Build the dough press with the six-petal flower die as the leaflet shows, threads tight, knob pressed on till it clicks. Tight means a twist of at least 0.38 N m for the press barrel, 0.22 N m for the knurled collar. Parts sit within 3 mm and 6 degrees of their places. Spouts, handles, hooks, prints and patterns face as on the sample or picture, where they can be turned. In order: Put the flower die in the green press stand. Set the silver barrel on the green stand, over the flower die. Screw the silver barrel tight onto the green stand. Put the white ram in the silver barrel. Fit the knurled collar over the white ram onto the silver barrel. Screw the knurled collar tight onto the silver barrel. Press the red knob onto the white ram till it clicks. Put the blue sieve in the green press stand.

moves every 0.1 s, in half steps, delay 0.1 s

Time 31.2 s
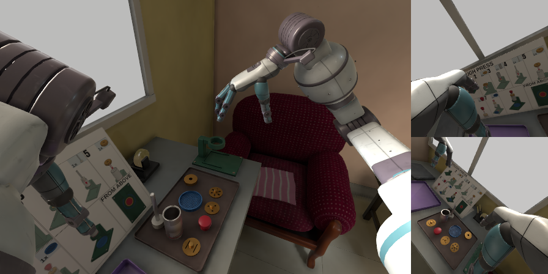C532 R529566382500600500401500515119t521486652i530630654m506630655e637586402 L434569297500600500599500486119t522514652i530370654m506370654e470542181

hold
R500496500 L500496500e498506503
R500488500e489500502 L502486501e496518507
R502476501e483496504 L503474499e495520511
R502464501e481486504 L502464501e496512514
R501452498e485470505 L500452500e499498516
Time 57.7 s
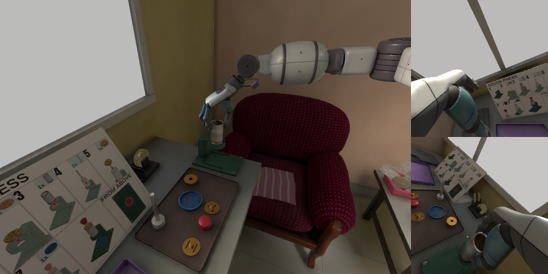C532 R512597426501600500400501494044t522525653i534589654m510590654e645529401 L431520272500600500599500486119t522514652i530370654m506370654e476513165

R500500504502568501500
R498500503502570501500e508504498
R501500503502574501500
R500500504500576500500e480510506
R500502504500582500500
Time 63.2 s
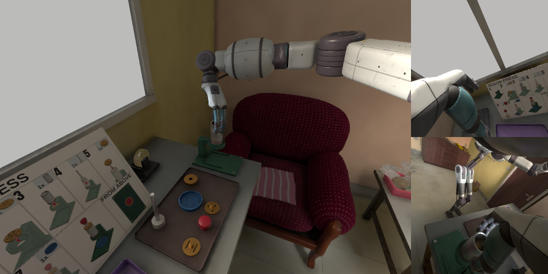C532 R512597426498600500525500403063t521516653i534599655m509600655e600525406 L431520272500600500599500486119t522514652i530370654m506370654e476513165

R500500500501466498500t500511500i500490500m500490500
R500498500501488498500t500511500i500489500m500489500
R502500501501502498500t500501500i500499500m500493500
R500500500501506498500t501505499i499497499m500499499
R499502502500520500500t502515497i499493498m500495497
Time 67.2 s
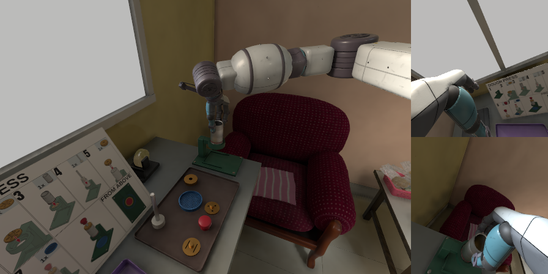C532 R512597426500600500552500585045t519524653i534589655m509589654e611527407 L431520272500600500599500486119t522514652i530370654m506370654e476513165

R499500502498494499500
R500500500498494499500t500500499i500501500m500501500
R500500500498492499500t500500499i500501500m500501500
R500500500500476500500t500497500i500503500m500503500
R500500500500458500500t501494501i500508500m500508500
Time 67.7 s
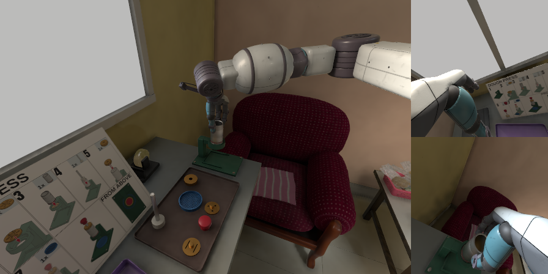C532 R511597426500600500547500588049t519522653i534591655m509591654e612527407 L431520272500600500599500486119t522514652i530370654m506370654e476513165

R503500499500430500500t502493501i500509500m500510500
R503500499500406500500t502496500m500506500e598504491 Le500500500
R503500499500392500500t502499500
R501500498499386502500t501501500
R503498499499390502500i500500499e607508478
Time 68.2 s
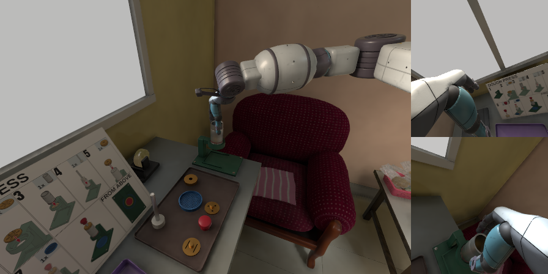C532 R511598426502600500478500598064t521516653i534600655m509600654e629527405 L431520272500600500599500486119t522514652i530370654m506370654e476514165

R502498501500400504500
R499500502500410504500
R501500503498420503500
R500500500496426502500
R500498500498428503500
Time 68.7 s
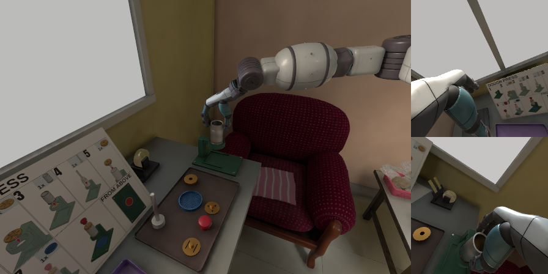C532 R512598426501600501415501553063t521516653i534600654m509600654e647527401 L431520272500600500599500486119t522514652i530370654m506370654e476513165

R500498500498430503500
R499500502499434502500
R499500502497434501500
R498500499497432501500
R498500499497428501500
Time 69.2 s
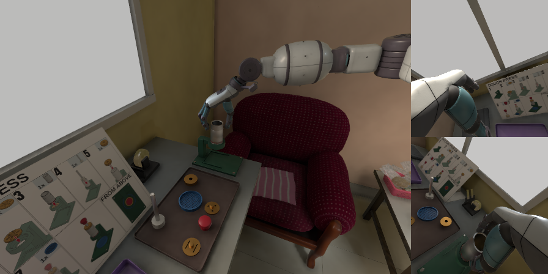C532 R512597426500600501400500496063t521516653i534600654m509600654e647526401 L431520272500600500599500486119t522514652i530370654m506370654e476513165

R498500499498426499500
R498500499498418499500
R498500499498410499500
R498500499498400499500
R497500498498392499500
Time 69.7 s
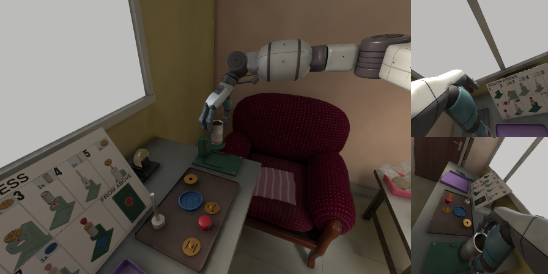C532 R512598426500600500432500426063t521516653i534600654m509600654e628527405 L431520272500600500599500486119t522514652i530370654m506370654e476513165

R497500498498388499500
R497500498501388498500
R498500499502390497500e384494500
R498500499502396497500
R497498498500410496500t500503500i500497500m500497500e417484492
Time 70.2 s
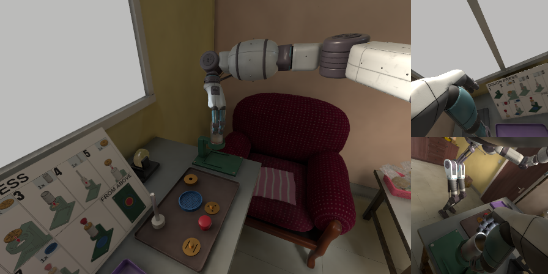C532 R512598426498600500512500401063t521516653i534600654m509600654e606527407 L431520273500600500599500486119t522514652i530370654m506370654e476513165

R499500497500430496500t500507500i500493500m500493500
R498498499502456497500t500510500i500490501m500490500
Rt500511500i500489500m500489500
R502500501501500498500t500511500i500489500m500489500
R502500501t500503499i499498499m500500499
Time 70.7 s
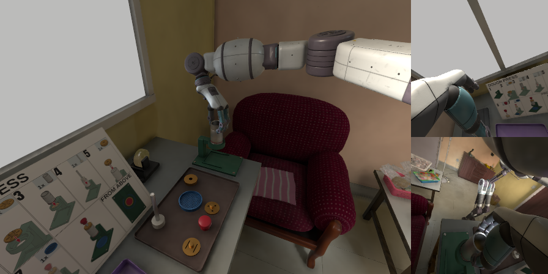C532 R511597426500600500552500414046t521524654i534591655m509590655e593525405 L431520272500600500599500486119t522514652i530370654m506370654e476513165

R502500501500516500500t501512497i499495499m500497498
R500502500498532499500t503521494i498491497m500493496
R502500501498558499500t503523495i499490498m500491497
R502498501500584500500t503524494i499487497m500489497
R503498499500602500500t503524495
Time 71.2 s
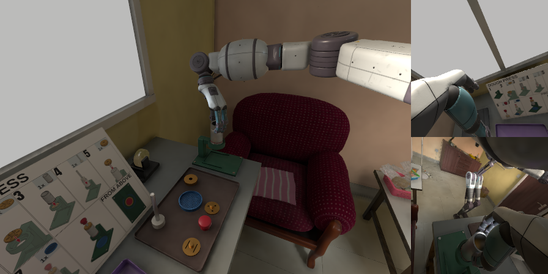C532 R511598426501600500525500403044t521525653i534591654m509589654e597525406 L431520273500600500599500486119t522514652i530370654m506370654e476513165

R503498499499610502500
R503498499499614502500i498487498
R503498499499614502500
R503498499499610502500e623512486 Le500500500
R503498499500602504500
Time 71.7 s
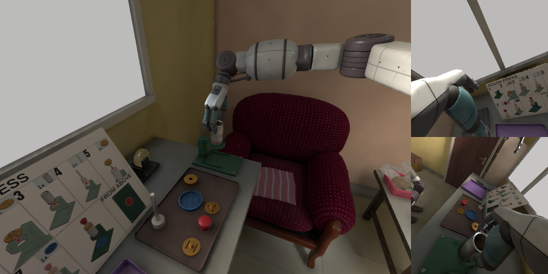C532 R511598426502600500436502423044t520525653i534590655m509589654e622527406 L431520273500600500599500486119t522514652i530370654m506370654e476513165

R501498498500596504500
R501498498501586503500
R501498498501578503500
R499498497501574503500e549496486
R499498497501570503500
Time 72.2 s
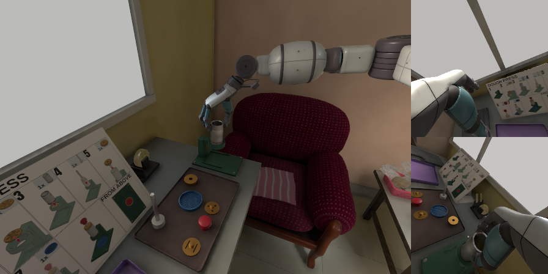C532 R512598427501600500401501489044t520525653i534590655m509589654e643527402 L431520272500600500599500486119t522514652i530370654m506370654e476513165

R498498499502568501500
R499498497500566500500t505524495
R498498499500568500500e506502499
R498498499502570501500
R497498498502572501500e482510505
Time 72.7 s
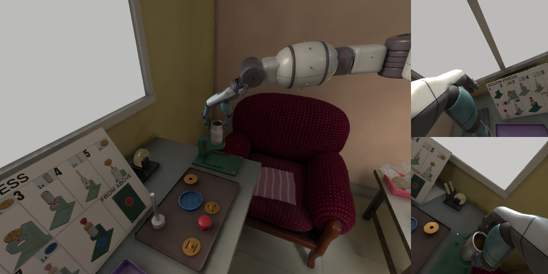C532 R512598426501600499411501546044t522525653i534590655m509588654e648526400 L431520272500600500599500486119t522514652i530370654m506370654e476513165

R497498498502578501500
R497498498501588498500
R494498498501596498500
R494500498501604498500
R494498498501610498500
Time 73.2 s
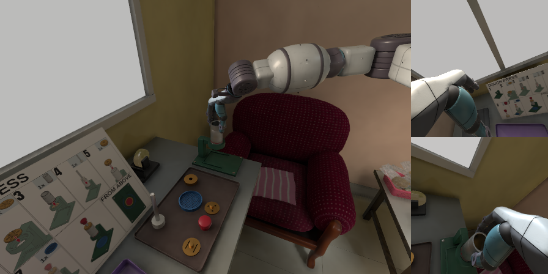C532 R512598426500600499465501594044t521524653i534590655m509588654e639527403 L431520272500600500599500486119t522514652i530370654m506370654e476513166

R494500498501612498500
R494500498502604497500
R496498500500582496500
R494498501499556497500
R496498502501528498500
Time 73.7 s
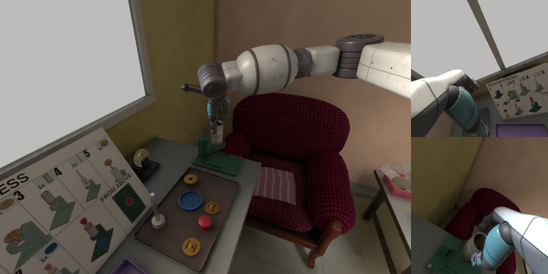C532 R512598426499600500546501589044t520524653i534589655m509588654e615527407 L431520272500600500599500486119t522514652i530370654m506370654e476513166

R496498502501510498500
hold
hold
R496498502500498500500t506523496i499489498m500492498
R496498502500496500500t503510499i499495499m500496499
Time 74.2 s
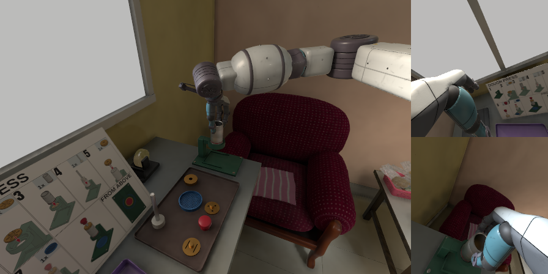C532 R512598426500600500553500585044t520524653i534589655m509588654e611527407 L431520272500600500599500486119t522514652i530370654m506370654e476513165

R496498502500494500500t500499500i500501500m500500499
R496500502500494500500m500501500
R496500502500494500500i500501500
R497500501500490500500t501500500i500501500m500501500
R497500501500476500500t501499500i500502500m500502500
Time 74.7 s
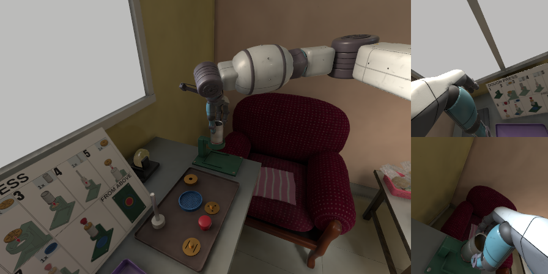C532 R512598426500600500549500587048t519522653i534591655m508590654e612527407 L431520272500600500599500486119t522514652i530370654m506370654e476513166

R500500500500458500500t501495500i500506500m500506500
R500498500500430500500t502492500i500508500m501510500
R502498501499406502500t501494500m501508500e599500489 Le501500498
R503498499499392502500t501498500m500504500
R503500499499386502500
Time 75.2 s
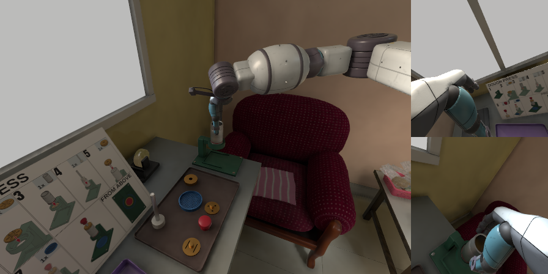C532 R511598426501600500499500600064t521515653i534599655m509600654e624527406 L431520272500600500599500486119t522514652i530370654m506370654e476513165

R504502500501390503500m500499500
R502500501500402504500e582504479
R500500500498410503500t500501500
R500498500498420503500
R500500500498426503500
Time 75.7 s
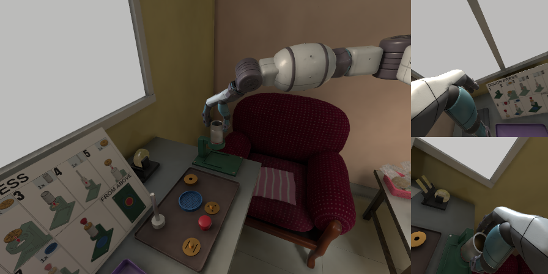C532 R511598426502600500422501563063t521516653i534600655m509599654e645527401 L431520272500600500599500486119t522514652i530370654m506370654e476513165

R500500500499428502500
R499500502499430502500
R499498502499434502500
R499500502497434501500
R498500499497432501500
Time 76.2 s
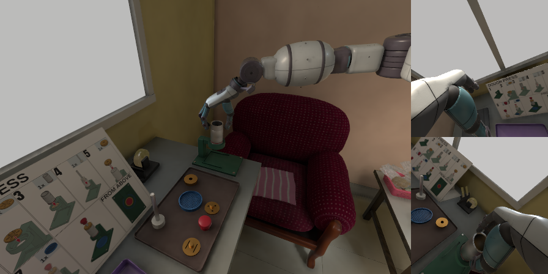C532 R512598426501600501400500508062t521516653i534600655m509599654e647526401 L431520272500600500599500486119t522514652i530370654m506370654e476513165

R498500499497430501500
R498500499497426501500
R498500499498418499500
R498500499498408499500
R498500499498400499500
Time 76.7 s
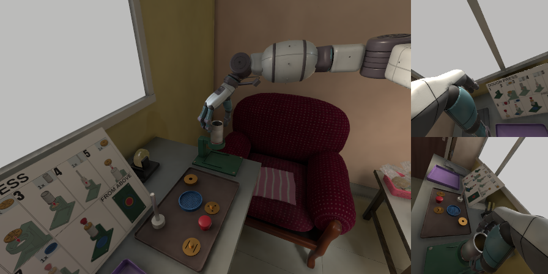C532 R512598426500600501416500446062t521516653i534600655m509599654e637527403 L431520272500600500599500486119t522514652i530370654m506370654e476513165

R498500499498392499500
R497500498499388497500
R497500498501388498500
R497502498502392497500e387496499
R499500497500396496500
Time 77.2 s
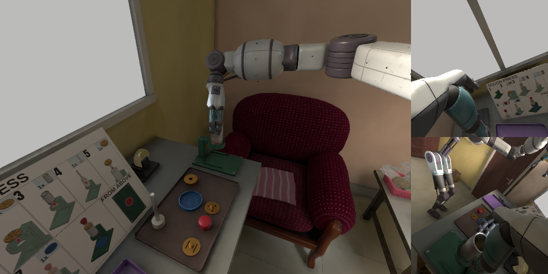C532 R511598426498600500493500400062t521516653i534600655m509599654e610527407 L431520273500600500599500486119t522514652i530370654m506370654e476513165

R498498499500410496500t500503500i500496500m500497500e413488495
R499500497500430496500t500507500i500493500m500493500
R500498500502456497500t500510500i500490500m500490500
Rt500511500i500489500m500489500
R502500501501500498500t500510500i500489500m500489500
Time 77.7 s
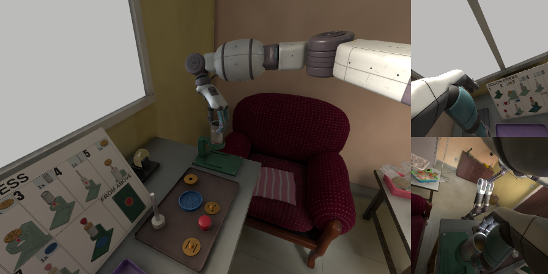C532 R511598426499600499552500414048t521523653i534592655m509591654e594525406 L431520272500600500599500486119t522514652i530370654m506370654e476514166

R502500501501506498500t500503499i499497499m500500499
R502502501501516498500t501512497i499494498m500497498
R499502502500532500500t503522495i498491497m499493497
R501500503500556500500t503523495i499489497m499492497
R502500501500584500500t503524495i499486497m499489497
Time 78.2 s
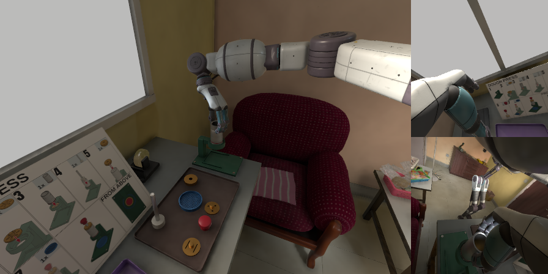C532 R511598426500600500532500405044t521526653i534591655m509590654e597526406 L431520273500600500599500486119t522514652i530370654m506370654e476514166

R503498499500602500500
R503498499499612502500
R502498501498612503500
R502498501498614503500
R503498499499610502500
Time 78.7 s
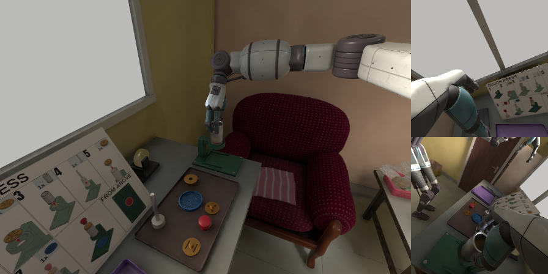C532 R511598426501600500452501412043t520525653i535590654m508589654e616527406 L431520273500600500599500486119t522514652i530370654m506370654e476514166

R503498499501602503500e611506482 Le501500498
R501498498501594503500
R500498500500584504500
R501498498501576503500
R500498500501570503500e546496487
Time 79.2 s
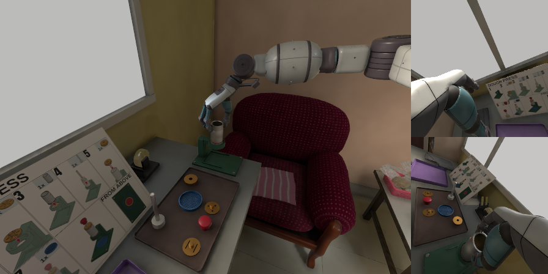C532 R512598426501600499403501476043t520525653i535590654m508589654e640527403 L431520272500600500599500486119t522514652i530370654m506370654e476513166

R498498499501568503500t505524495i497487498
R498498499501568503500
R500498500502566501500
R498500499503568499500e506500499
R498500499501570498500
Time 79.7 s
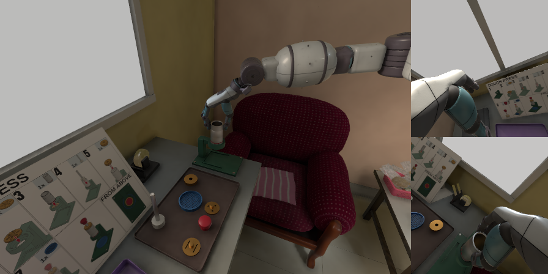C532 R512598426500600499406501534043t522525653i534590655m508588654e648525400 L431520272500600500599500486119t522514652i530370654m506370654e476514166

R498498499502572501500e482512505
R498500499502576501500
R497500498500586500500
R496500500501596498500t502524495i499487497m501491498
R496500500501604498500
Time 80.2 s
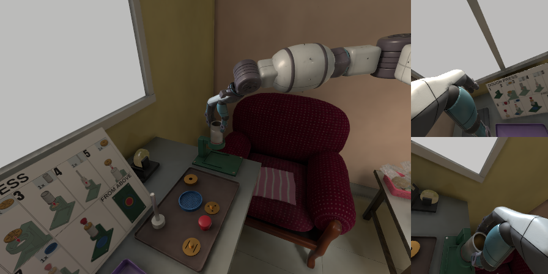C532 R512598426499600499448501586043t522525653i533590655m508588654e643526402 L431520272500600500599500486119t522514652i530370654m506370654e476513166

R496500500502608497500
R496500500500610496500
R496500500500604496500
R496500500500584496500
R496500500499558497500
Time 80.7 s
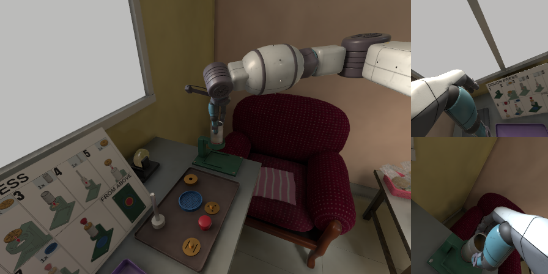C532 R512598426499600500535501594043t519524653i534588655m509588654e619527406 L431520272500600500599500486119t522514652i530370654m506370654e476513166

R497500501499530497500t507525494
hold
hold
hold
Rt504517497i498492498m500493498
R497500501500496500500t501505500i500498500m500498500
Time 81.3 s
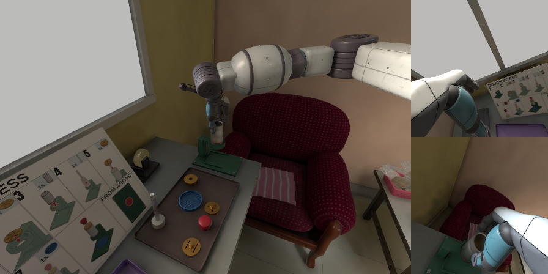C532 R512598426500600500552500585043t519524653i534589655m509588654e611527407 L431520272500600500599500486119t522514652i530370654m506370654e476513165

R497500501500494500500t500499500i500501500m500501500
R497500501498494499500
R497500501498494499500i500501500m500501500
R497500501500490500500t501500500i500501500m500501500
R498500499500476500500t500497500i500503500m500503500
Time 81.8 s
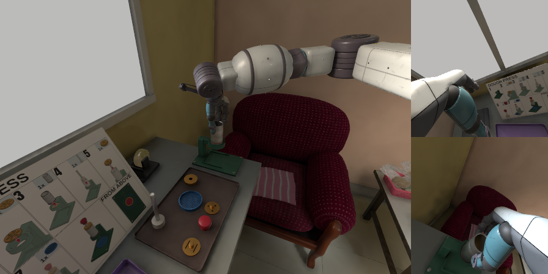C532 R512598426500600500549500587048t519522653i534590655m509590655e612527407 L431520272500600500599500486119t522514652i530370654m506370654e476513166

R500500500500458500500t501494500i500507500m500508500
R502500501500430500500t502493500i500508500m500510499
R502500501500406500500t502496500m500507500e599500489 Le500502500
R503500499499392502500t501499500m500502500
R503500499499388502500
